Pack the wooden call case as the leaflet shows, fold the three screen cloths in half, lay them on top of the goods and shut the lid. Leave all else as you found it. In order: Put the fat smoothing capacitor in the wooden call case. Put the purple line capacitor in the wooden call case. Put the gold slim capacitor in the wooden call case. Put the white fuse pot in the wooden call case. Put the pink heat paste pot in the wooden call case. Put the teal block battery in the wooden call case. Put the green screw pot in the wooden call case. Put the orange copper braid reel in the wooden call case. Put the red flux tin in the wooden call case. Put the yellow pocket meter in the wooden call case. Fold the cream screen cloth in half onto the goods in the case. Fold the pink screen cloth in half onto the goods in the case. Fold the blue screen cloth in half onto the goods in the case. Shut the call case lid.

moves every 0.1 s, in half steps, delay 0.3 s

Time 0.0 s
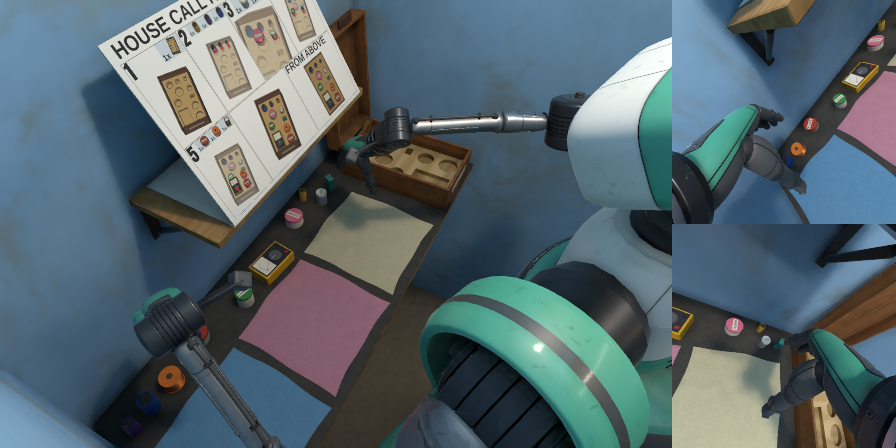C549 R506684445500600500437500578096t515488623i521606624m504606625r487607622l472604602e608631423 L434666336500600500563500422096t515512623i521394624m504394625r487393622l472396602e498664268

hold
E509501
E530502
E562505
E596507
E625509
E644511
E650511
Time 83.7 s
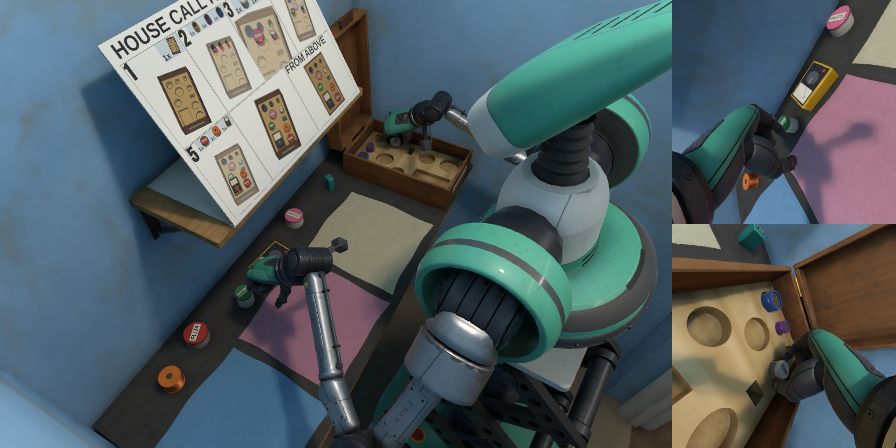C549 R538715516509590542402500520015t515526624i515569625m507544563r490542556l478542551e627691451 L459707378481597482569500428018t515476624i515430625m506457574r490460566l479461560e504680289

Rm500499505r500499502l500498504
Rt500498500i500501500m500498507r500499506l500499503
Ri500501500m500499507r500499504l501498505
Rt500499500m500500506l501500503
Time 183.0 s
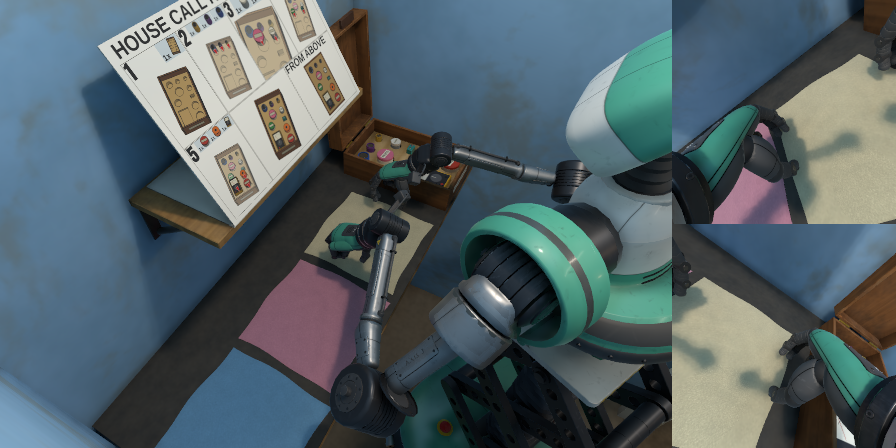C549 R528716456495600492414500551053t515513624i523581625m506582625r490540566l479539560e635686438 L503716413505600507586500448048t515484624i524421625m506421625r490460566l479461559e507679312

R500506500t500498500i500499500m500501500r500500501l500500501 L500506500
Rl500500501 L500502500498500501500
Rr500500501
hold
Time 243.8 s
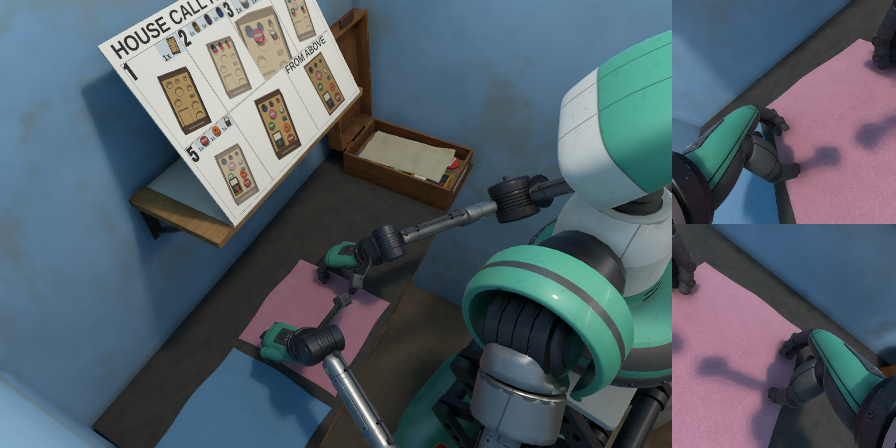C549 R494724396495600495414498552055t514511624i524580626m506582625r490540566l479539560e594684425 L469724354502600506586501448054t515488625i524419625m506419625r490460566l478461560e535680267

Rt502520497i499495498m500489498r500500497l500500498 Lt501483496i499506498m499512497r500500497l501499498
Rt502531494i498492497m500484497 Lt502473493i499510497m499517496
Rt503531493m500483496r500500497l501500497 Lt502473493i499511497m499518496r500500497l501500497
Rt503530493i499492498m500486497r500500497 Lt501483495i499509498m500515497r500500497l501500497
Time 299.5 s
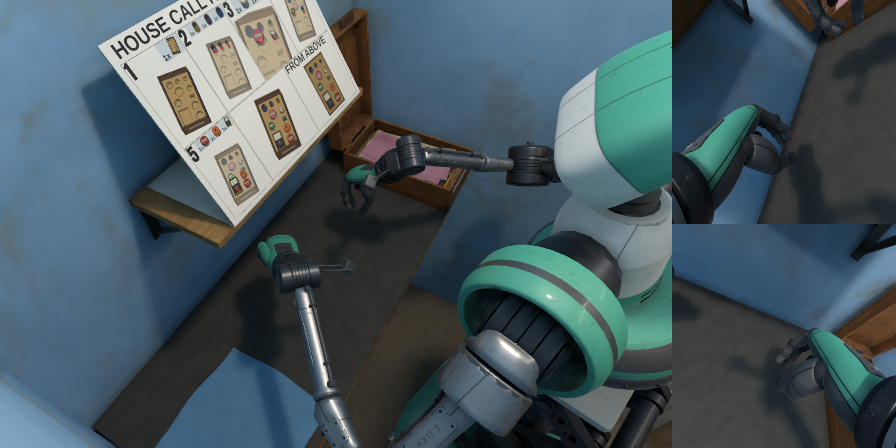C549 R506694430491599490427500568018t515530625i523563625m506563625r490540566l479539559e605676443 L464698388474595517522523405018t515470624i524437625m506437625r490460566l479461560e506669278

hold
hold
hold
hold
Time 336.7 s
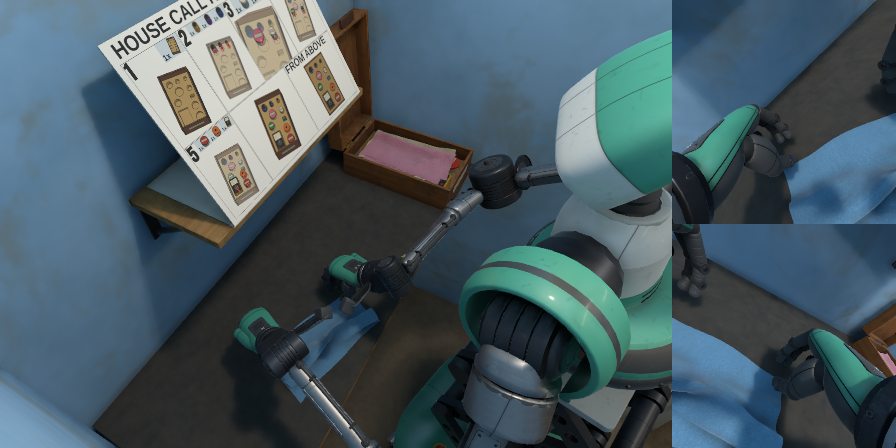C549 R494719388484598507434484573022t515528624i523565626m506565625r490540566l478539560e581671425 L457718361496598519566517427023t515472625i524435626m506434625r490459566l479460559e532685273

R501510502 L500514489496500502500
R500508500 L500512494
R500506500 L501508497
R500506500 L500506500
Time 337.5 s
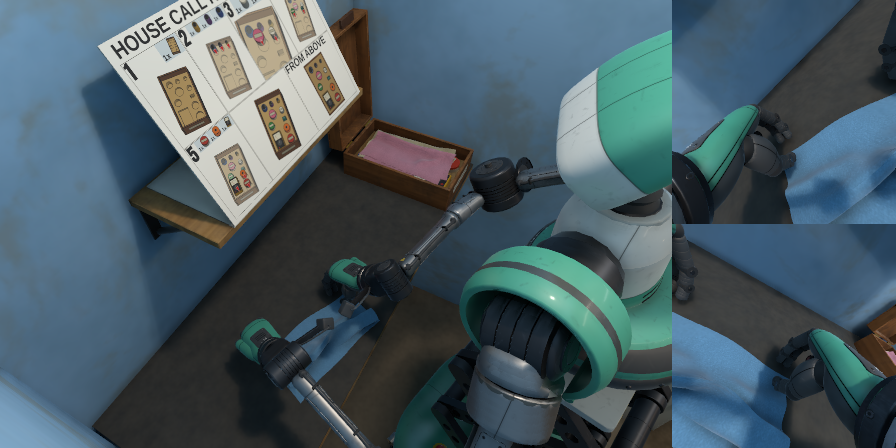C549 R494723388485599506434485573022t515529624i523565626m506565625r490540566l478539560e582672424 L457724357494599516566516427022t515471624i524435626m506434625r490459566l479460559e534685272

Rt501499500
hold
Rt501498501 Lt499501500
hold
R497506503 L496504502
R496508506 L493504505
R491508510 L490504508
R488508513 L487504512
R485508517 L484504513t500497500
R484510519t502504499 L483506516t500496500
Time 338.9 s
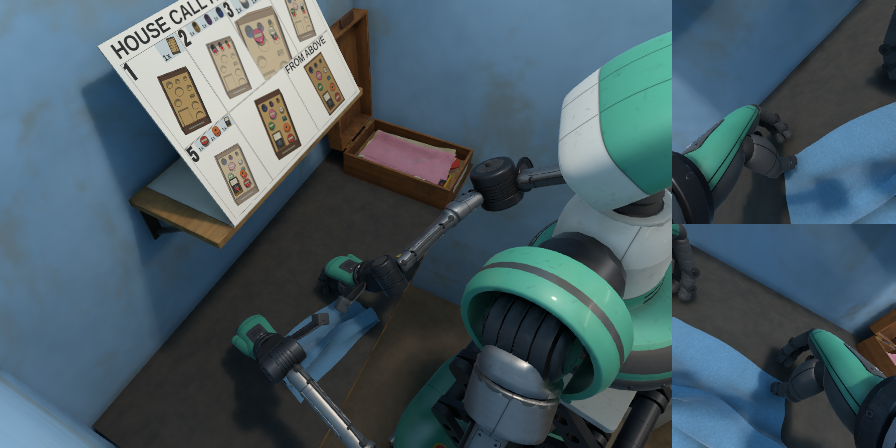C549 R492723390485599505433486573032t513519626i523566626m506565625r490540566l478539560e581671424 L454723359494599516566515427027t515477625i524435626m506434625r490459566l479460559e531685274

R491510515t502514497 L490506508
R494508511t501510498 L492504507t500494499
R496504506t500507499 Lt500496499
Rt500504500
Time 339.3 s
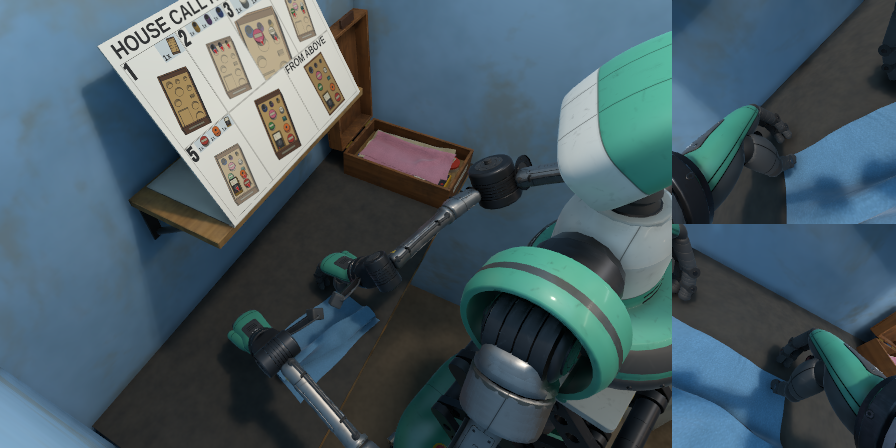C549 R489723392485599505433486573024t516526625i523566626m506565625r490540566l478539560e580670425 L452723362495599516566515427023t514473625i524435626m506434625r490459566l479460559e529686276

Rt500502500 Lt501499500
Rt499500500
Rt499497500i501502500m500502500 Lt501504500i500497500m500498500
R499500503t499495500 L500496500t500507500i500496500m500497500
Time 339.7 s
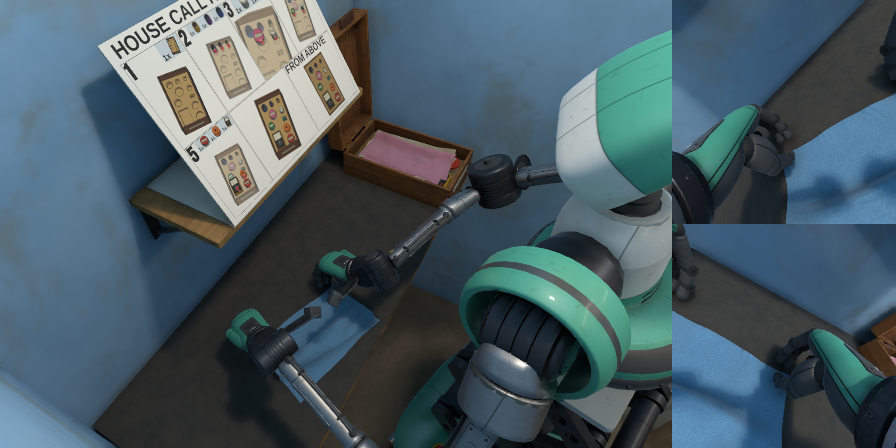C549 R488724394485599506433485573016t517534623i523566626m506565625r490540566l478539560e580670425 L451724363494599516566515427019t515468624i524435626m506434625r490459566l479460559e528686277

R501494502t499494501 L500490500t500508501m500497500
R504486498t499494501 L502480499t500507501
R506480493t499495501 L505474496499500498500t500503501
R510476487497502499500 L507470491
R515476483497502497500 L512470487497502497500t500499500
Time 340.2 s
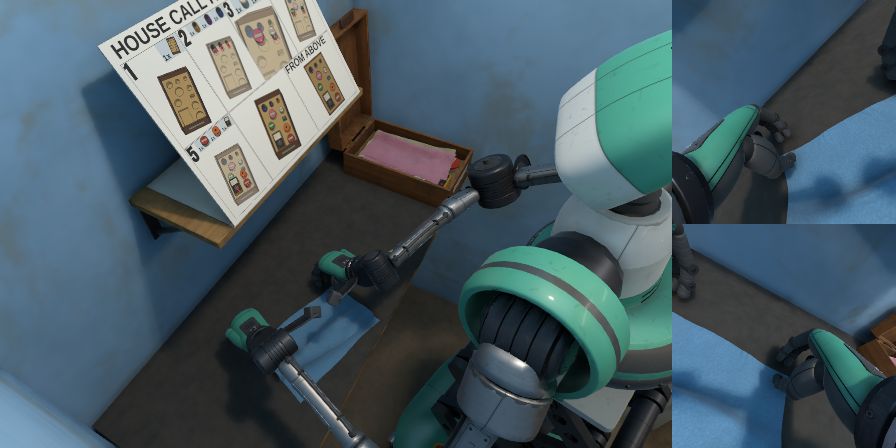C549 R488723394485599506434485573021t516531623i524567626m506567625r490540566l478539560e580670425 L451723363494599516566516427027t515473624i524431626m506431625r490459566l479460559e528686277

R522478474494502496500 L520472481494504496500
R528482467493502494500 L527474476493506494500
R534488460491504493500 L531482470493506492500
R537494457491504493500e501506491 L536488466493506492500
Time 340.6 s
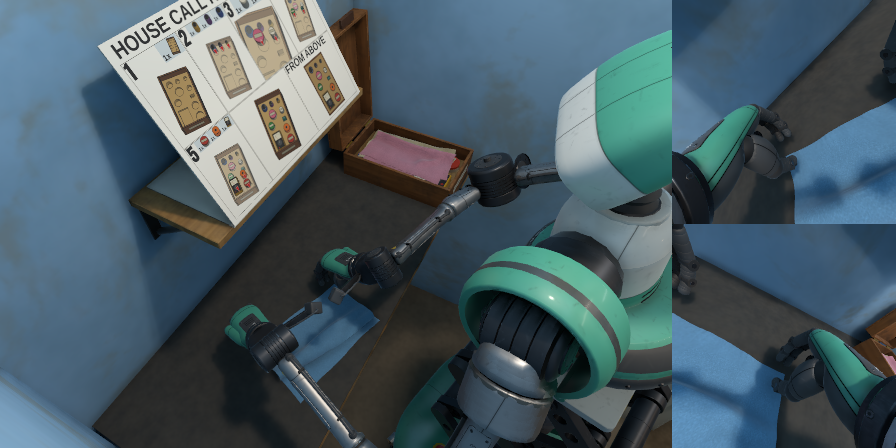C549 R490719392486599505434487574026t515526624i524567626m506567625r490540566l478539560e580669425 L452717361496599515566514426030t515476625i524431626m506431625r490459566l479460559e527684275

R538498456491504493500e501506491 L537494463490506491500
R538500456493504492500 L537496463490506491500
R537504457493504492500 L534500467491506493500
R534506460491502493500 L531504470493506492500
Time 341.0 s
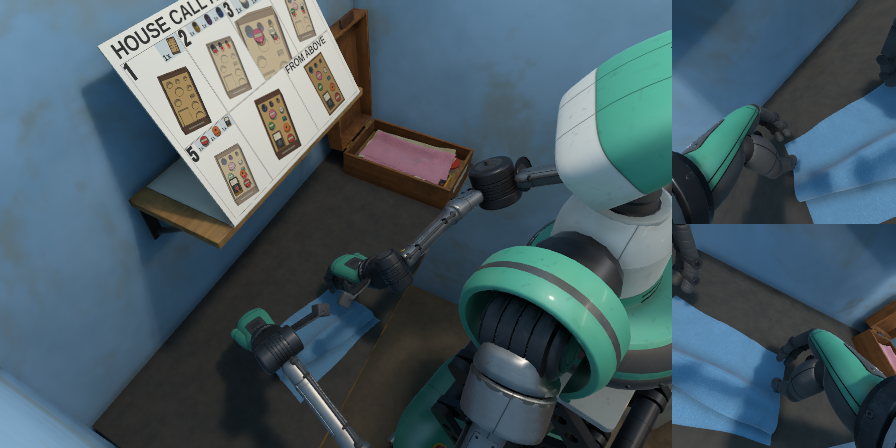C549 R497716384490599499435494576026t515526624i524567626m506567625r490540566l478539560e581671424 L459713355501599510564507423030t515476625i524431626m506431625r490459566l479460559e529681270

R528506469493502494500 L527506476493504494500
R523504476494502496500 L520504481494504496500
R515502483497502497500 L514502486496502495500
R509502490497500497500 L508502493
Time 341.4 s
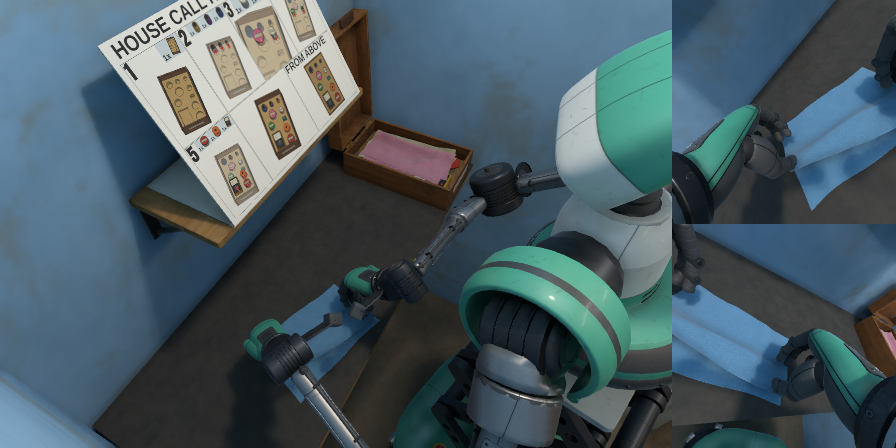C549 R505717375495600494437502578026t515526624i524567626m506567625r490540566l478539560e581674422 L466713348506600504561499420030t515476625i524431626m506431625r490459566l479460559e533678265

R504502494 L503502497
hold
hold
hold
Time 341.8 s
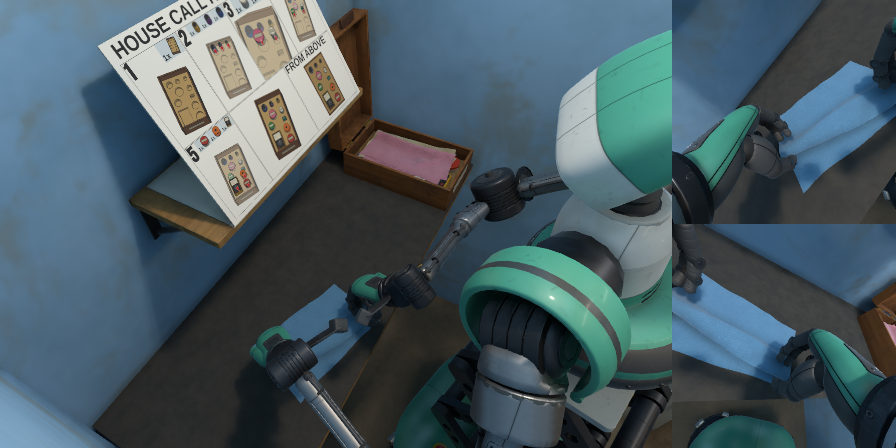C549 R509717371497600491438505578026t515526624i524567626m506567625r490540566l478539560e582675420 L470714345509600501559495420030t515476625i524431626m506431625r490459566l479460559e535677263

R497500503499500498500
R491500510497500497500
R485500517494498496500e494488513
R480500521491498495500e493480520
R476502525490496491500e489474522
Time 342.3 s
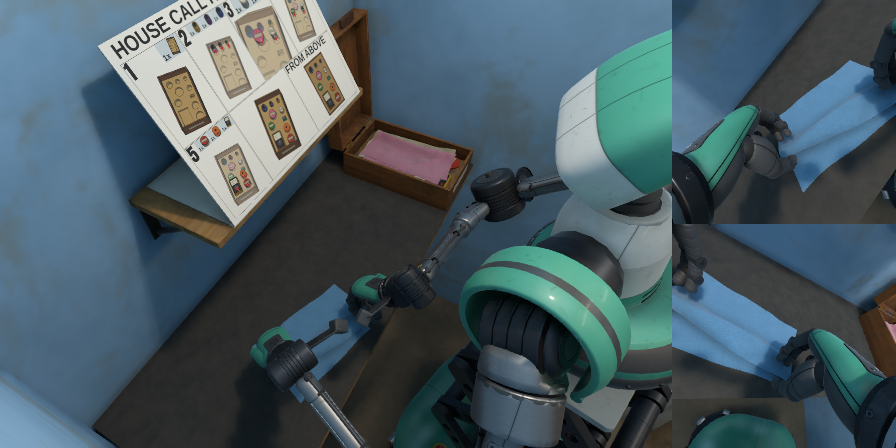C549 R509718371498599490438506578026t515526624i524567626m506567625r490540566l478539560e582675420 L470714344509600501559495420030t515476625i524431626m506431625r490459566l479460559e535677263

R472504527488496492500e489470520
R475510528488496492500e489470520
R477512524491496493500e492480512
R480516521493498494500
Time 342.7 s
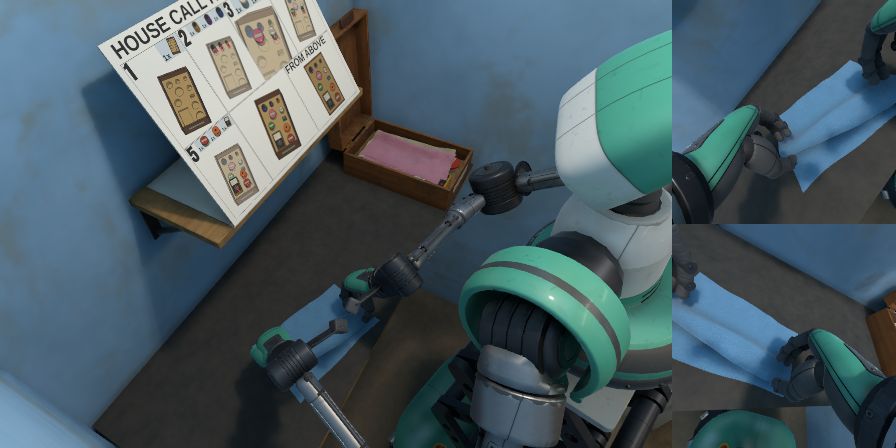C549 R505718375503599485437513577026t515526624i524567626m506567625r490540566l478539560e581672423 L470714345509600501559495420030t515476625i524431626m506431625r490459566l479460559e535677263

R484514515494498496500
R491514510495498498500
R496512506497500499500
R498508501
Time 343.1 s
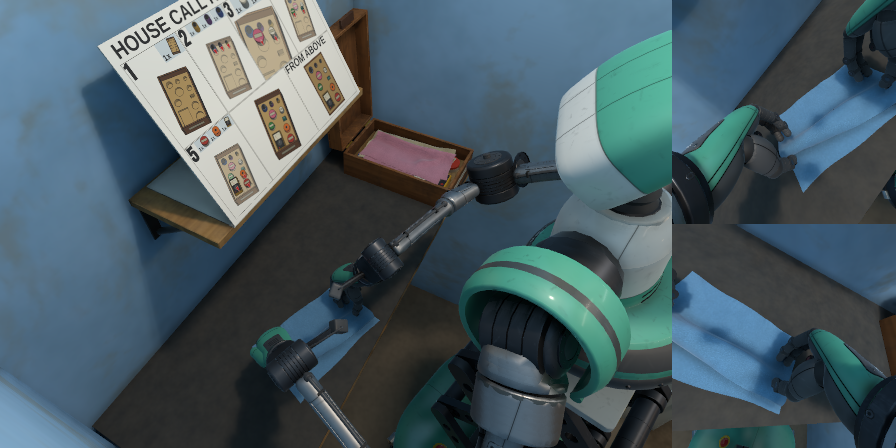C549 R500720379508597479436521574026t515526624i524567626m506567625r490540566l478539560e579668425 L470714345509600501559495420030t515476625i524431626m506431625r490459566l479460559e535677263

R500506500
hold
R502504499i500501500m500502501
R503504497
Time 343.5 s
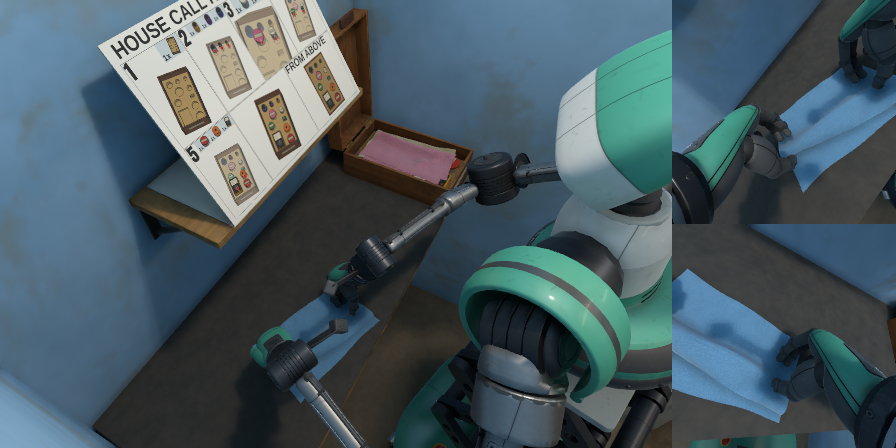C549 R498723381510597476436525573026t515526624i524567625m506566625r490540566l478539560e579668425 L470714345509600501559495420030t515476625i524431626m506431625r490459566l479460559e535677263

R507504495m500503501
R510504492
R511504489i499501500
R513506488i499500500
R513506488m500499501
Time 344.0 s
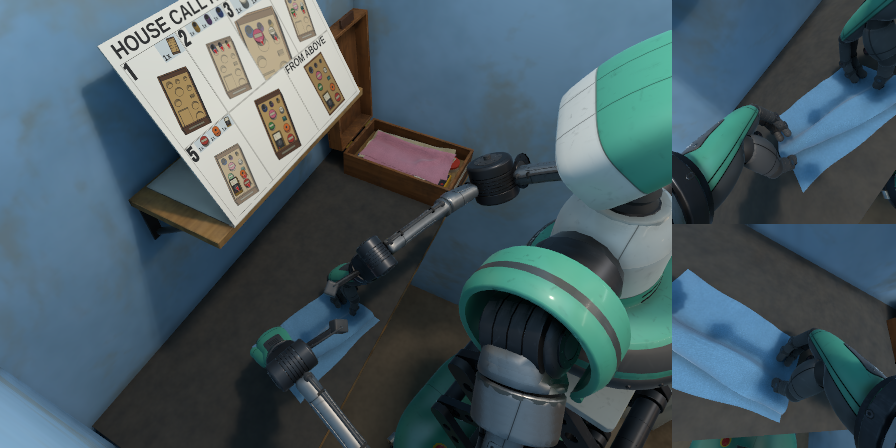C549 R499723380509597476436524573027t515526624i524567625m506568625r490540566l478539560e579668425 L470714345509600501559495420030t515476625i524431626m506431625r490459566l479460559e535677263

R513506488i500499500m500498501
R511506489t500501500i501500500m500500501
Rt500506499i500498500m500497500r500500499l501500499
R508506493t501511498i500496499m499495499r500500497l501500497
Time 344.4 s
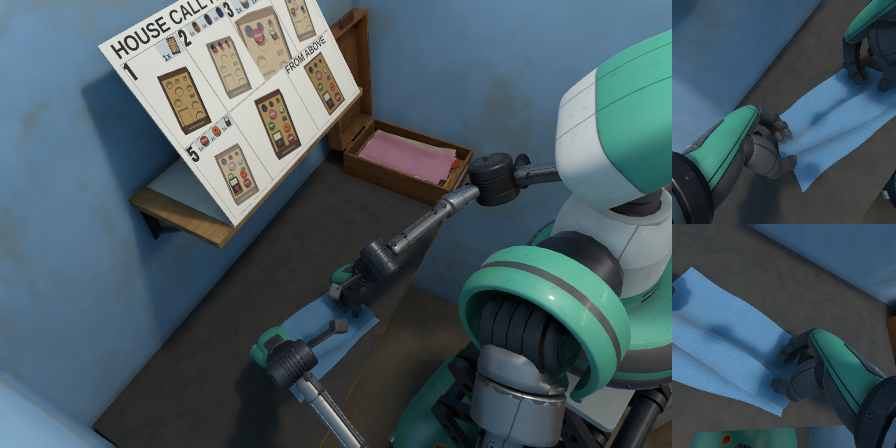C549 R500723379509597477436524573028t515526624i523568625m507570625r490540566l478539560e580669425 L470714345509600501559495420030t515476625i524431626m506431625r490459566l479460559e535677263

R508502493t501511497i499495499m499494498
R507494495t500505499i500497499r500500497l501500497
R506486498503500501500t500499500i500499500m500499500r500500497l501500497
R505480496503500503500t499496502i500501501
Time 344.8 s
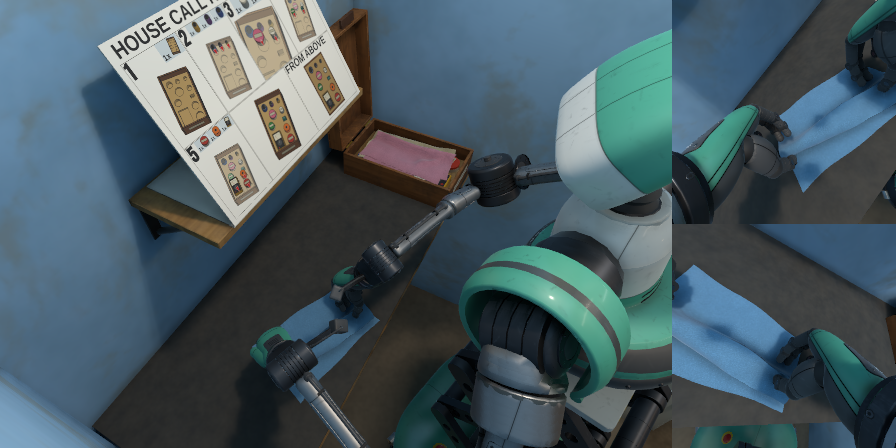C549 R501723378510597477436524573018t516533623i523564625m506568625r490540564l479539558e580669425 L470714345509600501559495420030t515476625i524431626m506431625r490459566l479460559e535677263

R509478490507502506500t499490502i501505501m501502501r500500502l500501503
R514480486510504509500
R520486479513504512500
R523492478515504511500i500501500r500500502l500500502
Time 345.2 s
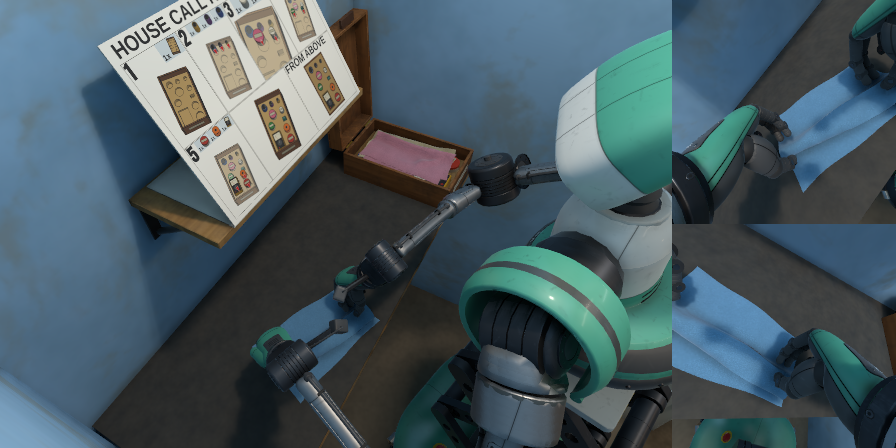C549 R503720377508597478436522574016t515534623i523564625m506566624r490540561l479539555e580669425 L470714345509600501559495420030t515476625i524431626m506431625r490459566l479460559e535677263

R525498477517504510500r500500502
R521500478516502513500l500499501
R518500482513502510500e502514484
R514502486509502507500e505518485
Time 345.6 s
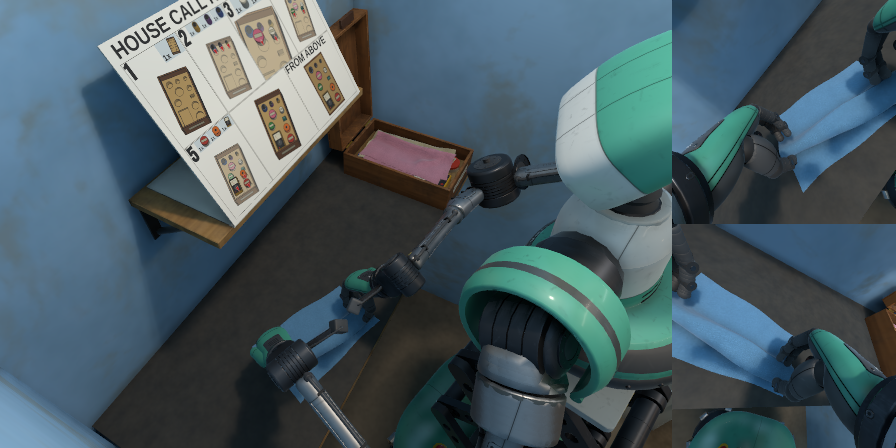C549 R506718374501599486437511577026t515527624i524567625m507567625r490540564l479540559e580669424 L470714345509600501559495420030t515476625i524431626m506431625r490459566l479460559e535677263

R510502492506502504500e506518487
R505502496e507514491
R501500497503500501500e506508493
R502500499
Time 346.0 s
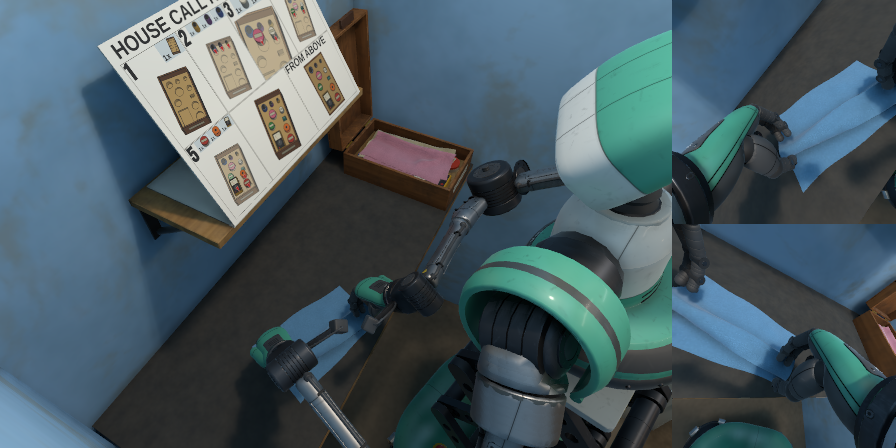C549 R510718370493600496438499578026t515526624i524567625m507567625r490540566l479539560e580672421 L470714345509600501559495420030t515476625i524431626m506431625r490459566l479460559e535677263

hold
hold
R498500501 L503504497503502503500t500497500i500503500m500503500
R497500503501500502500 L503508492507504506500t500495499m500502499
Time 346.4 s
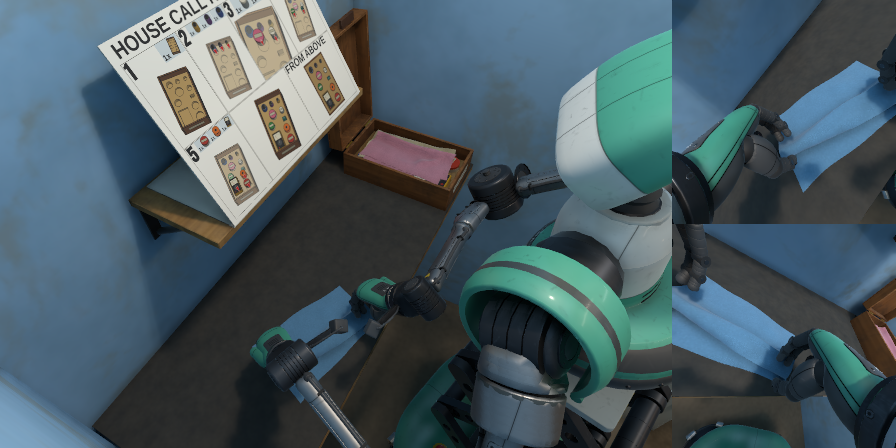C549 R510718370492600498438497578026t515526624i524567625m507567625r490540566l479539560e581674420 L470714345509600501559495420030t515476625i524431626m506431625r490459566l479460559e535677263

R497502503501498502500 L503512490509504505500t500498500m500502500
R497506503503498501500e506510498 L503516490509504505500
R497510503503498501500e510516492 L503520492509502505500
R496512502e510516492 L503520490507502506500
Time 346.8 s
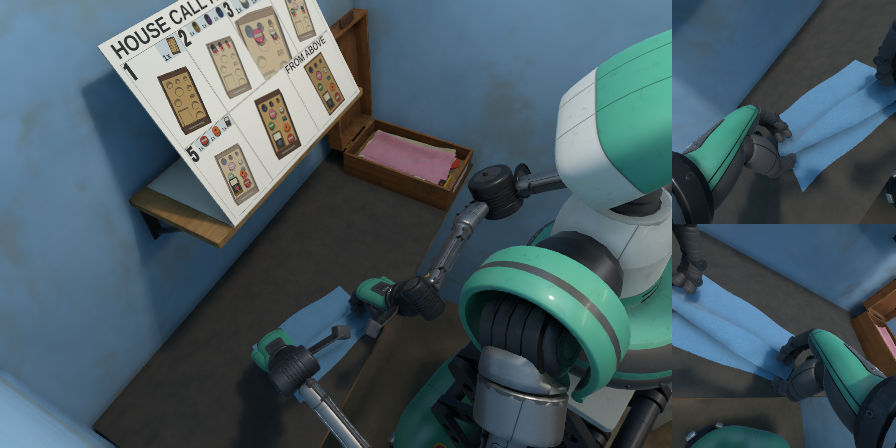C549 R510718370491600498438496578026t515526624i524567625m507567625r490540566l479539560e581674420 L470715344507600504558499418024t515472624i524433626m506433625r490459566l479460559e538678263

R498512501501500502500e507510495 L501518493504502505500
R500512500e506508498 L501520497
R501512502e507508497 L500516500
R501510502e509512494 L501512502
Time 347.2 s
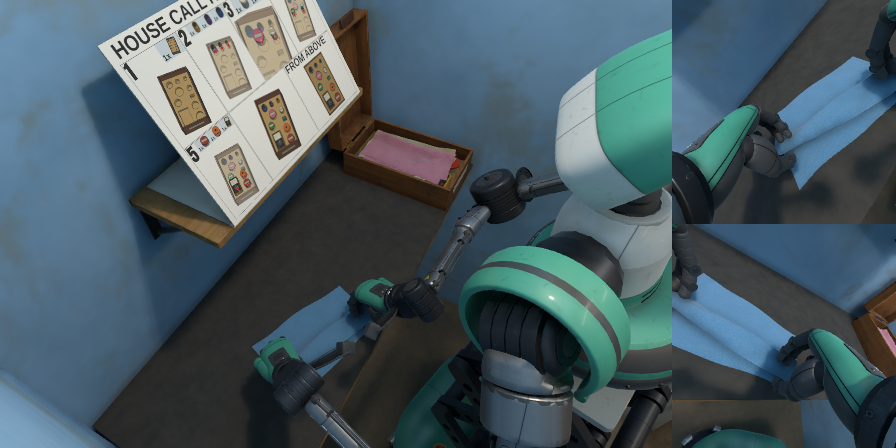C549 R509720371491600499437495578026t515526624i524567625m507567625r490540566l479539560e582676419 L470719342503600509556506418024t515473625i524434626m506433625r490459566l479460559e544679262

R500510500e510514492 L502510499
R500508500e510514492 L502508499
Re507508495 L500506500
R500502500
